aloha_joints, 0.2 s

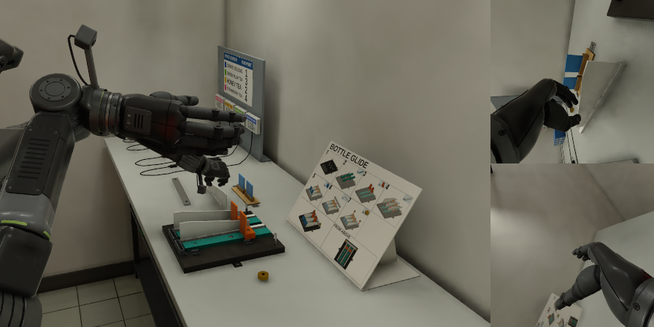R joints 97 58 -44 126 -134 91 -36, 470 -244 547, 83 54 -11, 54 -84 -8, 96, tips 15 -12 123, 21 106 124, 4 106 125, -13 107 122, -28 104 102. L joints 96 65 -123 79 30 -54 49, 530 621 63, -7 68 -73, -98 -19 -8, 20, tips 15 -29 125, 23 -64 126, 6 -65 125, -10 -40 66, -22 -39 60. Torso joints 314. Base. Camera 425 -942 721, 13 93 -35, 99 -13 2
[1.684, 1.139, -2.146, 1.386, 0.516, -0.935, 0.850, 0.21, 0.015, -0.029, 0.125, 0.023, -0.064, 0.126, 0.006, -0.065, 0.125, -0.010, -0.040, 0.066, -0.022, -0.039, 0.060, 1.688, 1.019, -0.774, 2.204, -2.335, 1.593, -0.632, 1.00, 0.015, -0.012, 0.123, 0.021, 0.106, 0.124, 0.004, 0.106, 0.125, -0.013, 0.107, 0.122, -0.028, 0.104, 0.102, 0.314, 0.000, 0.000, 0.000]

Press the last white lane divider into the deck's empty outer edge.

[1.639, 1.121, -2.143, 1.362, 0.491, -0.917, 0.892, 0.21, 0.015, -0.029, 0.125, 0.023, -0.064, 0.126, 0.006, -0.065, 0.125, -0.010, -0.040, 0.065, -0.022, -0.039, 0.060, 1.688, 1.019, -0.774, 2.204, -2.335, 1.593, -0.632, 1.00, 0.015, -0.012, 0.123, 0.021, 0.106, 0.124, 0.004, 0.106, 0.125, -0.013, 0.107, 0.122, -0.028, 0.104, 0.102, 0.314, 0.000, 0.000, 0.000]
